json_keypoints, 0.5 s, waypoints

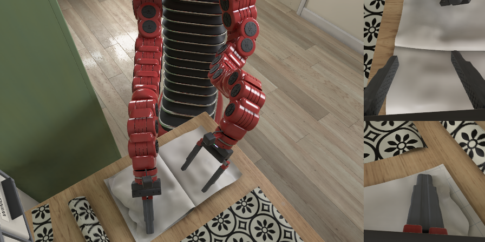R 892 30 815, 79 23 -57, 30 -95 3, 0. L 734 133 863, 54 -42 -73, -61 -79 0, 80. Camera 1039 149 1595, -56 -10 -82, -19 98 0
{"right": {"points": [796.9, 2.2, 883.2, 888.5, 39.9, 814.6, 894.6, 20.8, 815.2]}, "left": {"points": [668.4, 183.3, 950.0, 703.0, 93.3, 862.7, 764.4, 172.3, 863.0]}}

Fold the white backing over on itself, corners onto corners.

{"right": {"points": [798.5, 1.6, 880.6, 889.7, 38.8, 811.3, 895.7, 19.7, 811.9]}, "left": {"points": [689.0, 178.0, 943.8, 712.6, 83.9, 857.2, 783.0, 154.9, 857.0]}}
